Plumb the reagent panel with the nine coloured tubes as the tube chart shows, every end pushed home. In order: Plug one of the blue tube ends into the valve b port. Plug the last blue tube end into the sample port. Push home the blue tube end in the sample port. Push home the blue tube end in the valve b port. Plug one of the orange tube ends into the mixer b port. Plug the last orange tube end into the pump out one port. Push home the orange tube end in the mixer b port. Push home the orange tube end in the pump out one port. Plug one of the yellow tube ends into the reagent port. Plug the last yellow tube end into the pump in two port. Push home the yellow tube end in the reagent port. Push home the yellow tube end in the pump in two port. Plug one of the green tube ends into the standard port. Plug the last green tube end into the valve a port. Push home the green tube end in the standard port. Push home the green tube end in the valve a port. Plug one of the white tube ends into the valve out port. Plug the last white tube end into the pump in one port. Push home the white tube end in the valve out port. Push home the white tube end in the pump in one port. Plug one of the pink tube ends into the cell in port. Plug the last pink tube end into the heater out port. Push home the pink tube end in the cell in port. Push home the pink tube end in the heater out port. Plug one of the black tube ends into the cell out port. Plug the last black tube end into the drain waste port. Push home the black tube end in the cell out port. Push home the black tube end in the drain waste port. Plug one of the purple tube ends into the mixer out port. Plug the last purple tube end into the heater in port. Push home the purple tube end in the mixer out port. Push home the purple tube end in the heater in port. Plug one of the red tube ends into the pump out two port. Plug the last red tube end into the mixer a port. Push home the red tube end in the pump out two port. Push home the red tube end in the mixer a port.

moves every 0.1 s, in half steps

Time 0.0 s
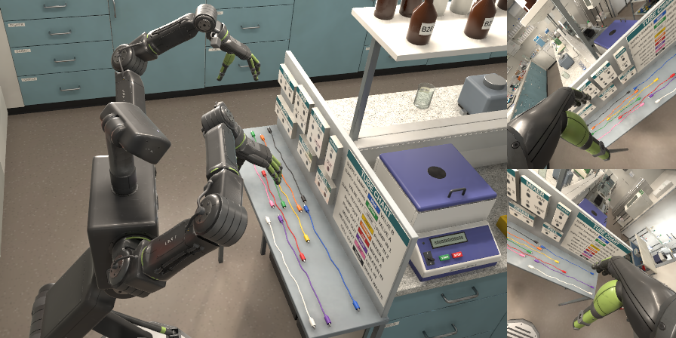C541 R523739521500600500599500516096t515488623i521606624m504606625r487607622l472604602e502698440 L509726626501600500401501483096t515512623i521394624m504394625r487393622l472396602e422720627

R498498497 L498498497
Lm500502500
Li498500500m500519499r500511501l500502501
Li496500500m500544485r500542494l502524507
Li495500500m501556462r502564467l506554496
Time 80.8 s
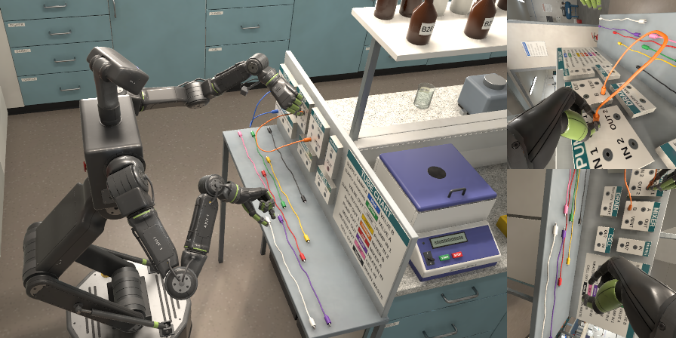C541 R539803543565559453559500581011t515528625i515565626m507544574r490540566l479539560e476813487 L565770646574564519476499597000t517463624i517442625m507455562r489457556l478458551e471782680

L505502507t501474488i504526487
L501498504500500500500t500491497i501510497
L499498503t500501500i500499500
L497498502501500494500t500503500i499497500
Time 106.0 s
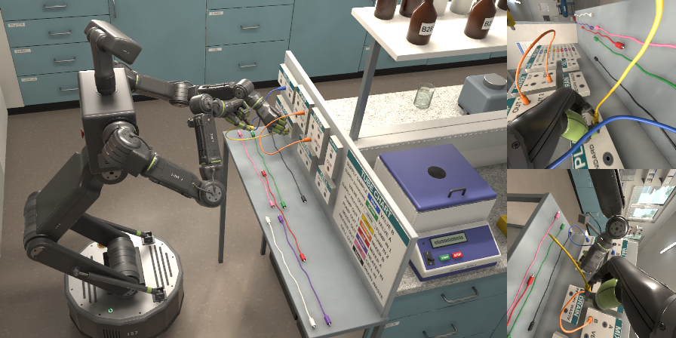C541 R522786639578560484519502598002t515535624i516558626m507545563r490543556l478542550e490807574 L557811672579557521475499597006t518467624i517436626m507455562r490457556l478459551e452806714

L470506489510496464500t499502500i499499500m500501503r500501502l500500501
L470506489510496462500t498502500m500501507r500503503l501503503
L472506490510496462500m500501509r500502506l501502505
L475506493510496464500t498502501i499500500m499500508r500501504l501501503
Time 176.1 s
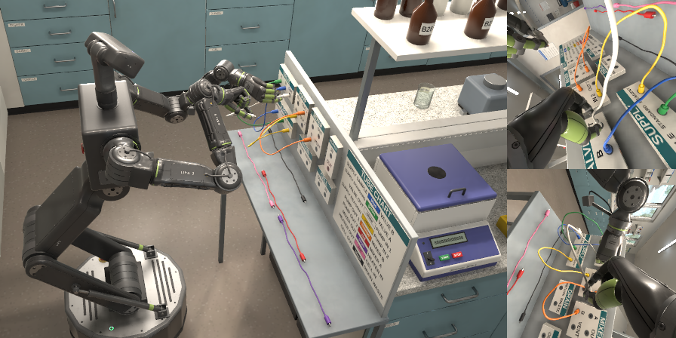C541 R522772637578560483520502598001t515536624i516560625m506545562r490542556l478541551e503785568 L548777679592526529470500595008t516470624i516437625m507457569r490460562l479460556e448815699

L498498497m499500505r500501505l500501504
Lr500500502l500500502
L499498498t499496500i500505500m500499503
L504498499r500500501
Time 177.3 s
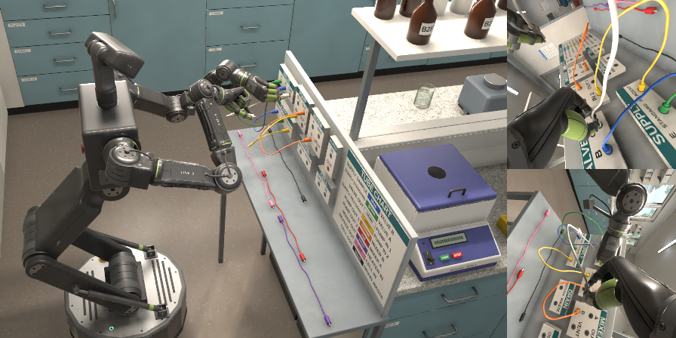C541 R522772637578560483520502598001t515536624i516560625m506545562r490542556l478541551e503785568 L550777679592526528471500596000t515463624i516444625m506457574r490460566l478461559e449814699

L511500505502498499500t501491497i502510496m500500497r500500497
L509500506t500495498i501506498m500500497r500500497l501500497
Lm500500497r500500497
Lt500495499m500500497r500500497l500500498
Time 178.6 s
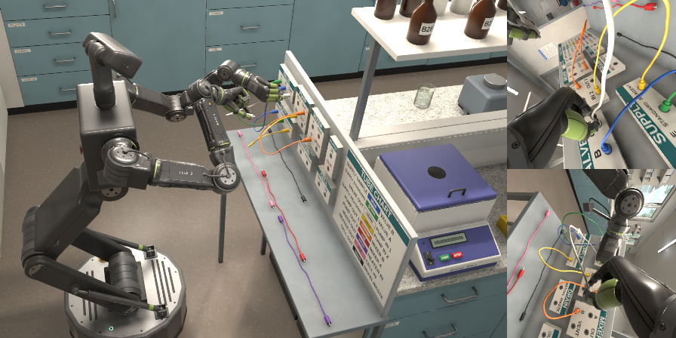C541 R521771637578560483520502598001t516536625i516559625m506545562r490543556l478541551e503785568 L552777680592525529470499595000t516463624i516446625m506456568r491459560l479460554e449813699

hold
R500500510501484502500e505490479 L513502508t500496499i501503499
R492500520499466503500e506490467 L508500504500500500500t499501500i499498500m500500502r500500502l500500502
R490498524501454504500e502504467 L503498501t499506500i499492500r500502503l500500503
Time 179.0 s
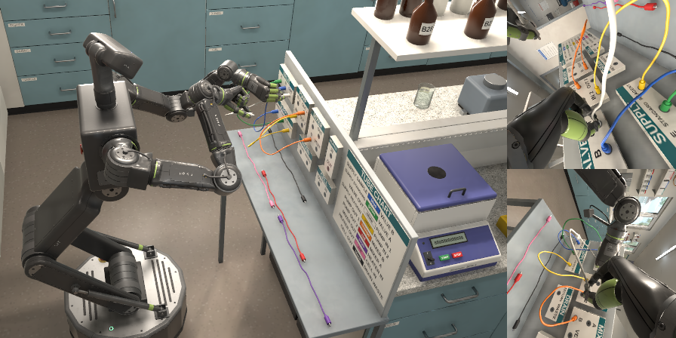C541 R520771639579560492508502600001t516536625i516559625m506545562r490543556l478541551e504784564 L552777680592525529470500596000t516464624i517445625m506456568r491459560l479460555e449813699

R492498527501448504500 L499496498t499508501i498490501m500500502r500502504
R512498528501456504500 L491494497t499509500i499489501m500500502
R536496528501468502500 L475488493m500500502l500500502
R562494530501482502500 L452478490t500502500i500498500m500500502r500499501
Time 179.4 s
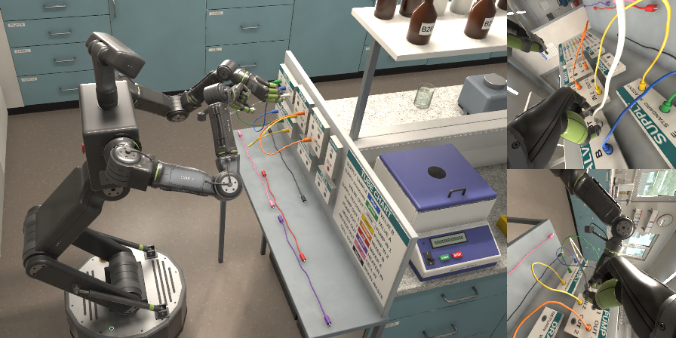C541 R523772647576563517477502597001t516536625i516559625m506545562r490543556l478541551e503786560 L550776679592526529470500595012t515472624i515435625m506456571r491461564l479460558e449814700

R584496530 L433468488501498502500m500500502r499499502l500501502e491506508
R596496531 L419466485497494507500m500500502e495502506
R598498530 L410470482496490512500t500499500m500500502e499496506
R589496527 L400474479492482517500
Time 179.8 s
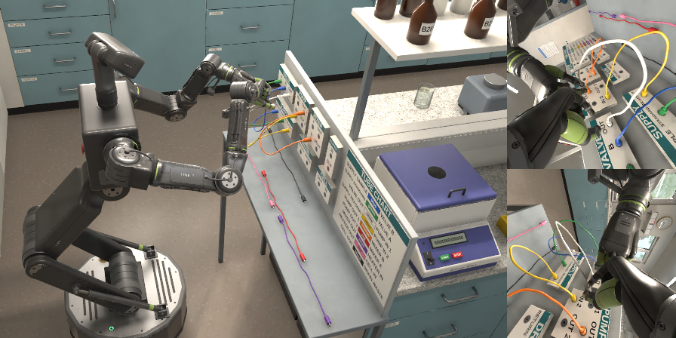C541 R543771653575563519474501597001t516536625i516559625m506545562r490543556l478541551e504783565 L534770676590530532467500594012t515472624i515434625m506456573r490460566l478461560e447814701

R578498522 L397480476491476523500
R557496516 L401496483491472523500
R536498510 L414514498489468520500e510494493
R518496505 L430540521489460515500
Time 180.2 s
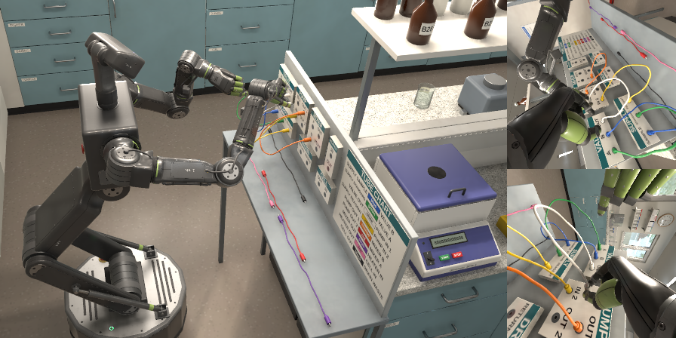C541 R556771657575563519474501597001t516536625i516559625m506545562r490543556l478541551e504779570 L513770674577545546449500586012t515472624i515434625m506456574r490460566l478461560e449811702

L446562542491456511500
L455576555492454510500
L459580560491452508500
L460580559491452508500
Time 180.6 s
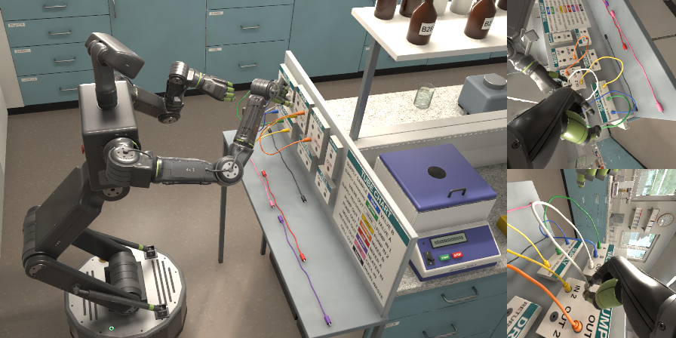C541 R557771658575563519474501597001t516536625i516559625m506545562r490543556l478541551e504779570 L501786686554554565423501564012t515472624i515434625m506456574r490460566l478461560e438820704

Rt500512496 L462580558493454507500e432546500
L466570553495460506500
L472554541495466503500
L484528523497480502500
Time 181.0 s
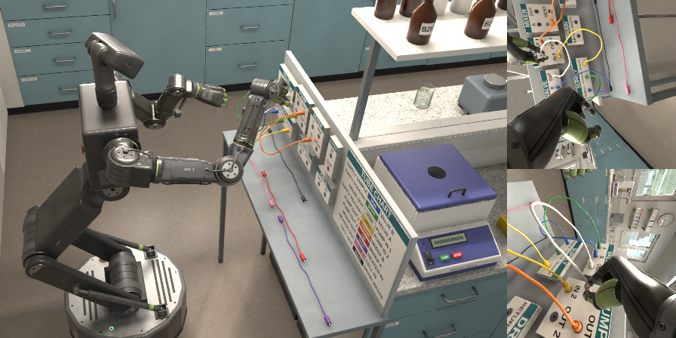C541 R557771658575563519474501597001t515536625i516559625m506545562r490543556l478541551e504779570 L493802698530559575407500537012t515472624i515434625m506456574r490460566l478461560e425829704

hold
hold
L499498496
hold
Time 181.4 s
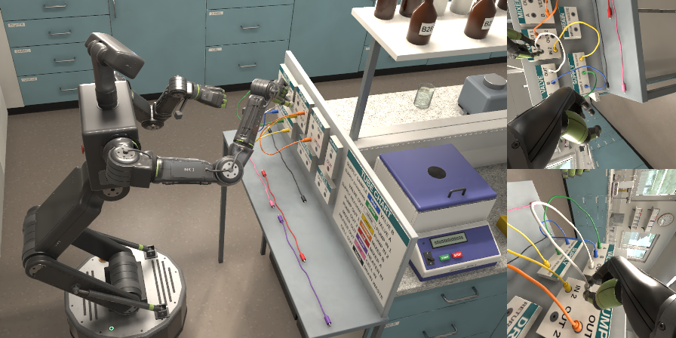C541 R557771658575563519474501597001t515536625i516559625m506545562r490543556l478541551e504779570 L492803699528560575406500535012t515472624i515434625m506456574r490460566l478461560e424829704

hold
R496496498
hold
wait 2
R504498495502498499500
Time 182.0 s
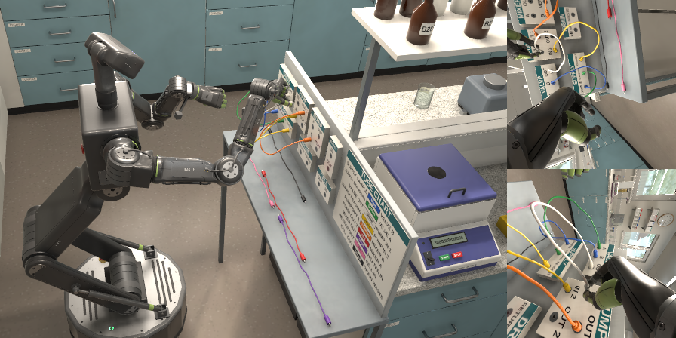C541 R557771658575563519474501597001t515536625i516559625m506545562r490543556l478541551e504779570 L492803699528560575406500535012t515472624i515434625m506456574r490460566l478461560e424829704

R510500493502496499500
R511500495
R508498497
R507496500
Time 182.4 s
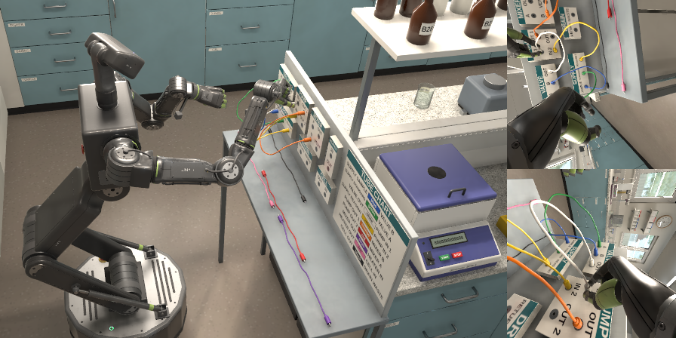C541 R560771657575563521473501596001t515536625i516559625m506545562r490543556l478541551e504779570 L493803699528560575406500535012t515472624i515434625m506456574r490460566l478461560e424829704

R506496501
R507498500502498499500
R506498498
R505498497500498500500
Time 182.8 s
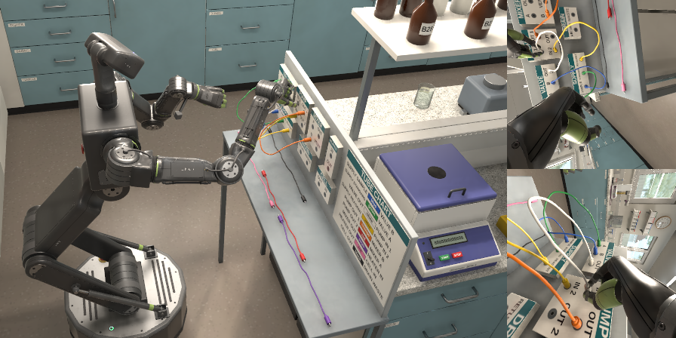C541 R561771658575562522472501596001t515536625i516559625m506545562r490543556l478541551e504779571 L492803699528560575406500535012t515472624i515434625m506456574r490460566l478461560e424829704

L501498497
L501498497
hold
Rt501516495i503484494m500500501
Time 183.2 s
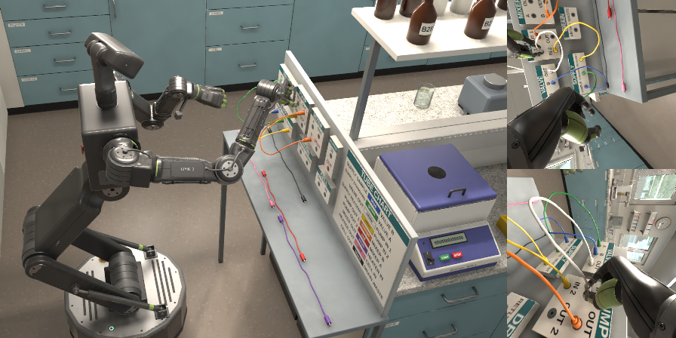C541 R561771658575563522471501596001t515536625i516559625m506545562r490543556l478541551e504778571 L492803699528560575406500535012t515472624i515434625m506456574r490460566l478461560e424829704

R505500497t502527488i505474487r500500501l500500501
R509502499502498499500t504534483i507467482
R512502499t504534483r500501500
R513502498500498500500t504534483i506467482
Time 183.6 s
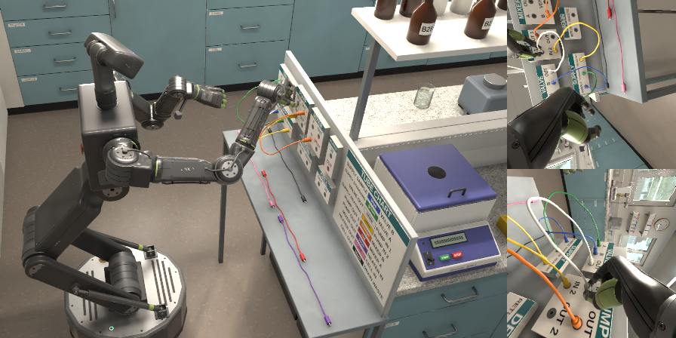C541 R562771658575562524470500595000t516537624i516558625m507545563r490543557l478541552e503779571 L492803699528560575406500535012t515472624i515434625m506456574r490460566l478461560e424829704

R515502497500496500500l501500499
R515502497r500500499
R515502497
hold
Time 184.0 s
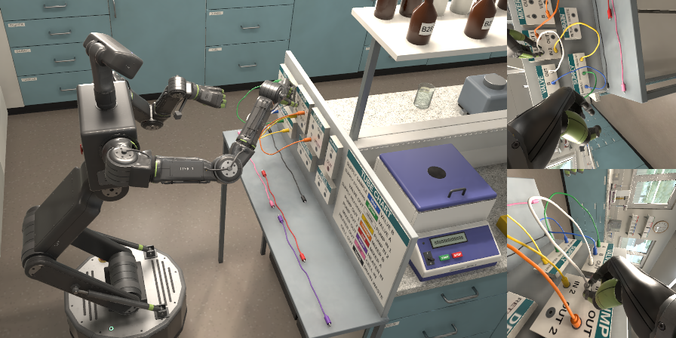C541 R562771658574562526467500595000t516537624i517558625m507545563r490543556l478541551e503778571 L492803699528560575406500535012t515472624i515434625m506456574r490460566l478461560e424829704

hold
hold
R508500497t501526489i504474488
R501498497500500500500t500509497i501491497
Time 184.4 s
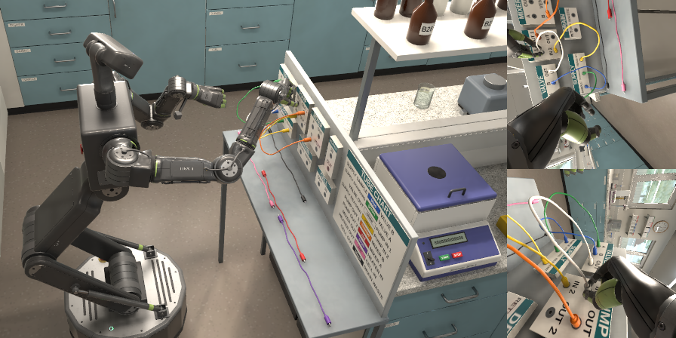C541 R562771658574562525467500595000t516537624i517559625m507545563r490543556l478541551e503778571 L492803699528560575406500535012t515472624i515434625m506456574r490460566l478461560e424829704

R498498497t500499500i500501500
R496498498502500496500t500497500i499503500
R489500495506502484500t500496500i500504500
R478504493508504473500
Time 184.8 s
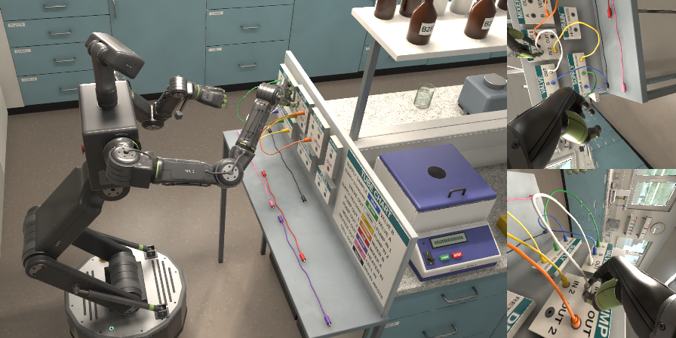C541 R561771658579556526468500595006t516533625i516562625m507545563r490543556l478541551e504781569 L493803699528560575406500535012t515472624i515434625m506456574r490460566l478461560e424829704

R472506490511506466500i500501500
R469506490511506463500t500497500m500499504r500499502l500499502
R472506490511504463500t499498500i499500500m500498507r500498506l500498505
R477504494510504469500m500499504r500499504
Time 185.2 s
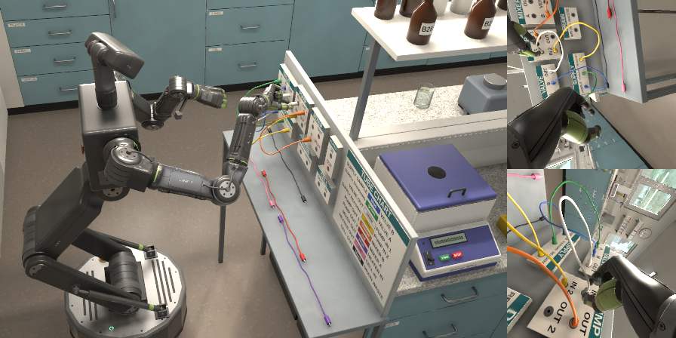C541 R556772656591531527472501596008t516530624i516563625m507544568r490542559l478540554e502792562 L493803699528560575406500535012t515472624i515434625m506456574r490460566l478461560e424829704

R485502496506502481500m500498504r500497504
Rm500499504r500498504l501499503
hold
Rl501499502
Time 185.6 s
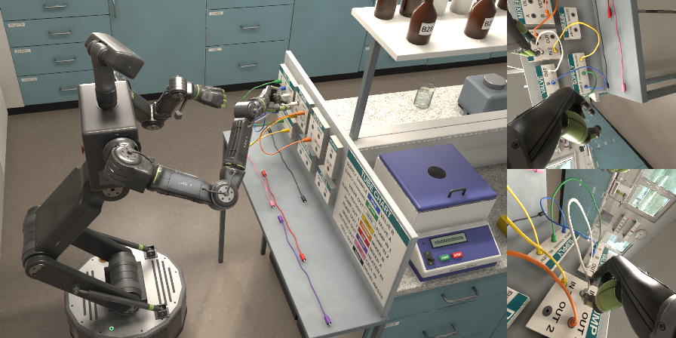C541 R555772656593526527472501596008t515530624i516563625m507542572r490539564l479538557e500796560 L493803699528560575406500535012t515472624i515434625m506456574r490460566l478461560e424829704

Rt500505500i500496500m500501503r500501503l500501502
R503498501r500501502l500501502
R507498500501500497500t500505500i500496500
Rt500501500i500499500
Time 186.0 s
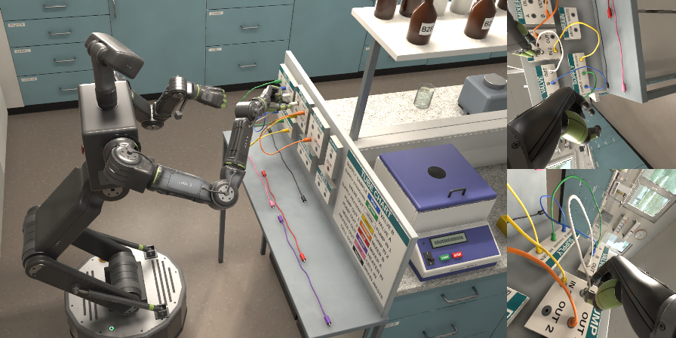C541 R556772656593525527472501596001t515535625i516559625m507543575r490540566l478539559e500796560 L493803699528560575406500535012t515472624i515434625m506456574r490460566l478461560e424829704

R501498497t500505499i501496499m500500499r500500499l501500499
Rt499502500i500498500m499500500r500499500l501500500
R499498498t500504499i500497499m500500499r500500499
R504498502t501507498i501494498m500500497r500500498l500500498
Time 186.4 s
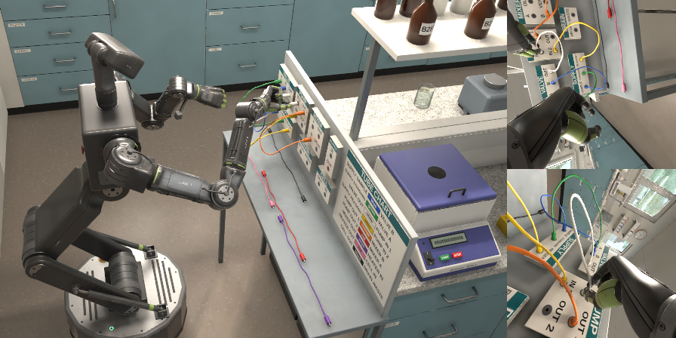C541 R556772656593525527472501596000t515538624i516557625m506543574r490540566l479539559e500796560 L493803699528560575406500535012t515472624i515434625m506456574r490460566l478461560e424829704

R507500507t500501500i500499500m500501500r500501500l500500501
R511502505t500505498i500497499m500500499r500500499l500500499
R516502501t500509497i501493498m500500497r500501498l500501498
R514502500t500509497r500500497l501500497
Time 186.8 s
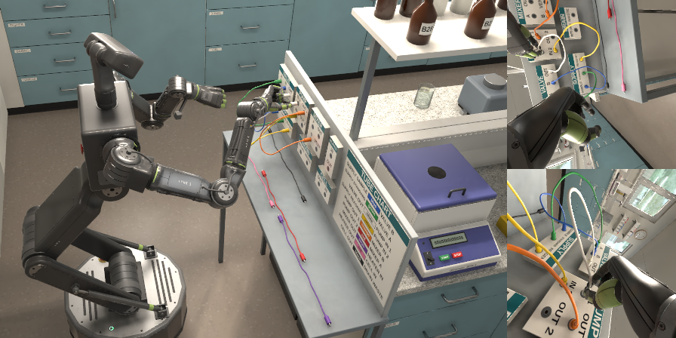C541 R557772657593525527472501596000t516539623i516556625m506544571r490541564l479540557e500795561 L492803699528560575406500535012t515472624i515434625m506456574r490460566l478461560e424829704

R513500498500502500500t500505499i501495499r500500497l501500498
Rm500500497r500500497l500500498
hold
hold
hold
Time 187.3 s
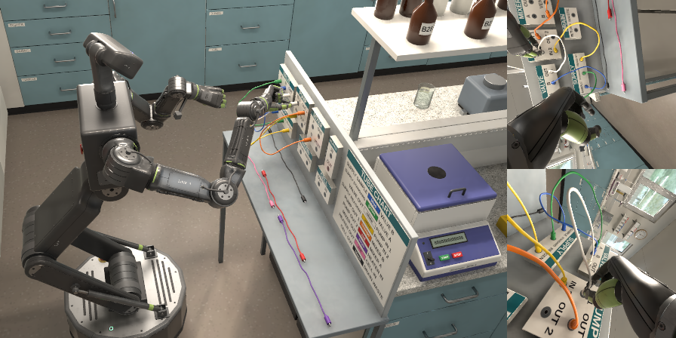C541 R557772657593525527472501596000t516539624i516557625m507544568r490541560l478540555e500795561 L492803699528560575406500535012t515472624i515434625m506456574r490460566l478461560e424829704

hold
R514502495
R517502496r500501499l501501499
R522504497m500500499
R527504496
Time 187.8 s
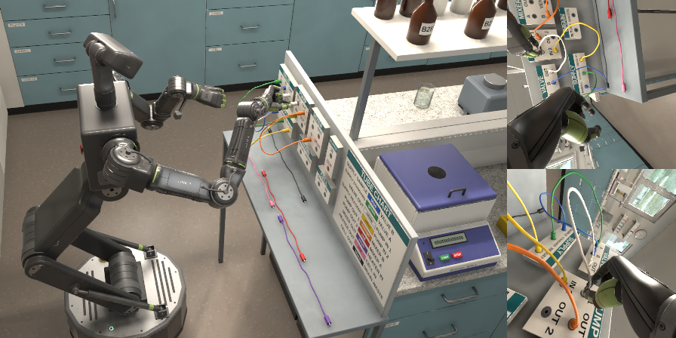C541 R557772657593525527472501596000t517539624i516557625m507544567r490541560l479541554e501795561 L492803699528560575406500535012t515472624i515434625m506456574r490460566l478461560e424829704

R529504497
R530504498
R524504500
hold
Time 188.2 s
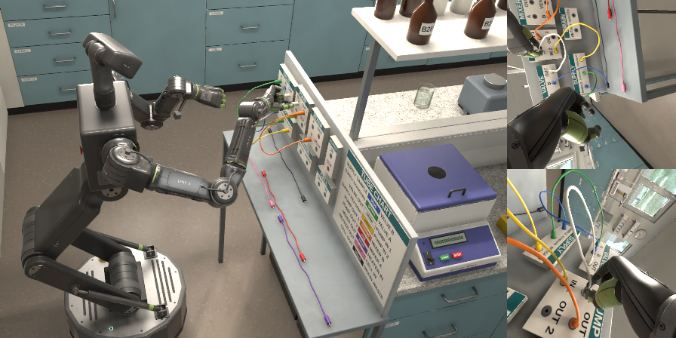C541 R558772657593525527472501596000t517539624i517556625m507544567r490541559l479541554e501795561 L492803699528560575406500535012t515472624i515434625m506456574r490460566l478461560e424829704

hold
hold
hold
R516504499t499504499i500496499 L518524490500486500500
R509500499t499499500i500501500m500500502r500500502l500500502 L531548479500472500500
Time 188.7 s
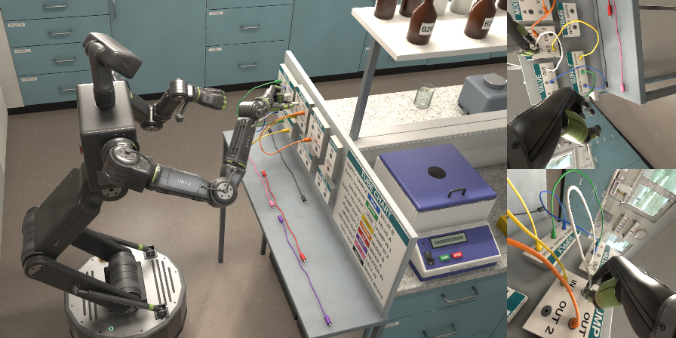C541 R558772657593525527472501596000t516538624i516556625m507544567r490541559l479541554e501795561 L493806697523560577404500529012t515472624i515434625m506456574r490460566l478461560e424830703

R503498498500500500500t499493500i499506500m500501504r500500504 L546564471500462500500
R499496498t499492500i499508500m500500504l501498504 L554564473500456500500
R492496496t498491501i498508501r499500503l500498504 L566548486502452499500
R480490492i499506501m500500502 L570530500501452497500
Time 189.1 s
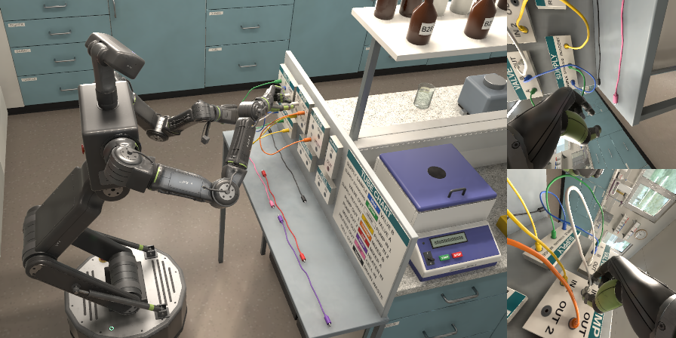C541 R558772657593525527472501596009t515530624i515564625m507544571r490541564l479539558e501795561 L506818694496559580400500495012t515472624i515434625m506456574r490460566l478461560e433833690

R461480483t500498500i500501500m500500502r500500502 L564512509499458496500
R447472476 L555500513501466497500
R431468470499504503500i500499500m500500502r500499501 L533496509501480497500
R421466467498510508500r500499501 L509498503
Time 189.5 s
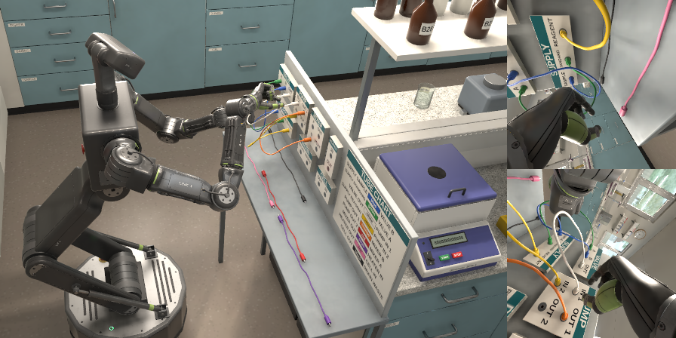C541 R546767652593526525474501597010t515529624i515564625m507544573r490541565l478539559e501795558 L515820695480559578403501474012t515472624i515434625m506456574r490460566l478461560e444828683

R409470466497516517500
R401478466496520522500
R406488462495524525500
R420500453497528524500
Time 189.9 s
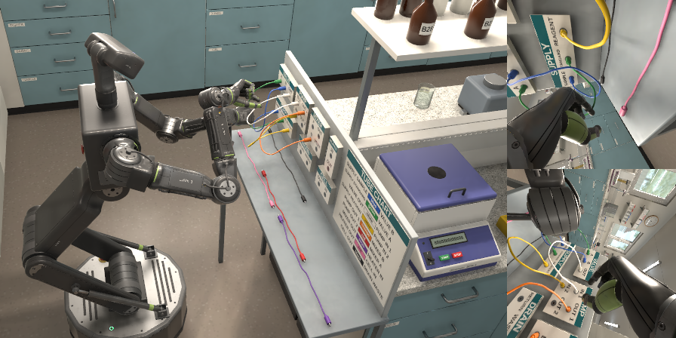C541 R526764643591541510489500599010t515529624i515564626m507544574r490540566l478539559e502791562 L515820696481560578403502475012t515472624i515434625m506456574r490460566l478461560e444828683

R448520441498530518500
R476540429500530514500
R498554419501532512500
R507562415501534509500 L499496498
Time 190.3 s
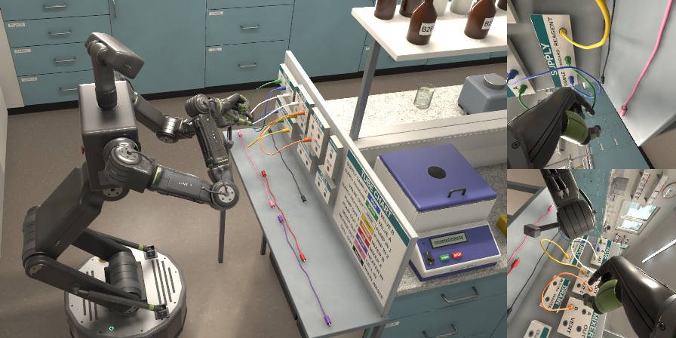C541 R522773627586550490512499599010t515529624i515564626m507544574r490540566l478539559e501794558 L515820696481560578403502475012t515472624i515434625m506456574r490460566l478461560e444828683

R509564414500534507500
R511564413503534508500
R512564414503534508500
R512564414500534507500
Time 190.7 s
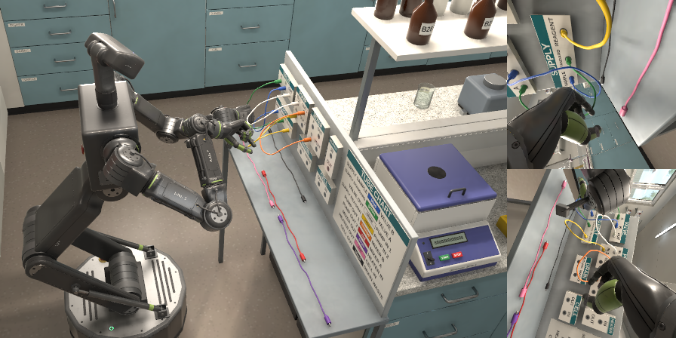C541 R524788607579555471536498593010t515529624i515564626m507544574r490540566l478539559e496803544 L515819696481560578403502475012t515472624i515434625m506456574r490460566l478461560e444828683

R510564416500532507500
R511564417503534508500
R514568432502538506500
R519574453501540504500
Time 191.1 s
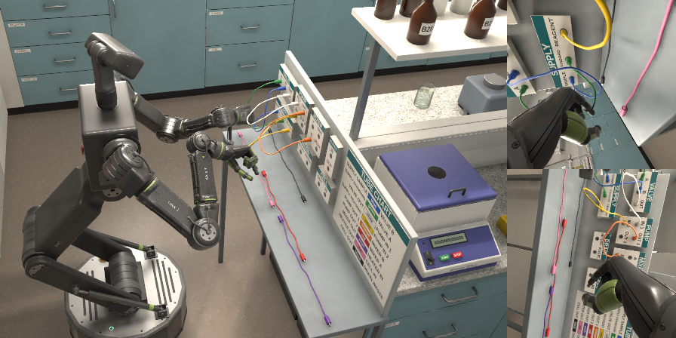C541 R526803590565559452559500581010t515529624i515564626m507544574r490540566l478539559e488810531 L515819695481560578403502475012t515472624i515434625m506456574r490460566l478461560e444828683

R526580485501546502500
R536580510503552498500
R551560525505554494500
R565536531507552488500
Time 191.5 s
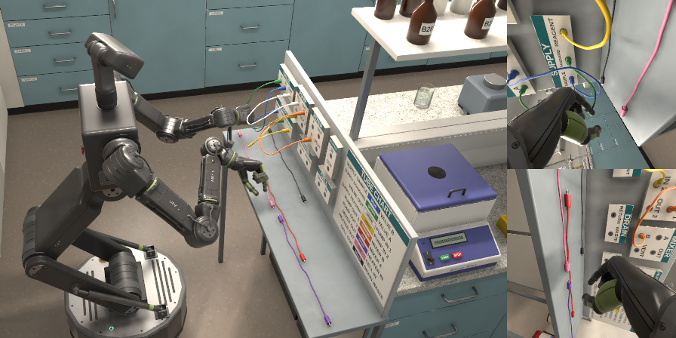C541 R536818591544559433585496552010t515529624i515564626m507544574r490540566l478539559e486818540 L515819696481560578403502475012t515472624i515434625m506456574r490460566l478461560e444828683

R565512528507546485500
R556500522507536488500
R533494513504520492500 L497498499
R512494507502506496500
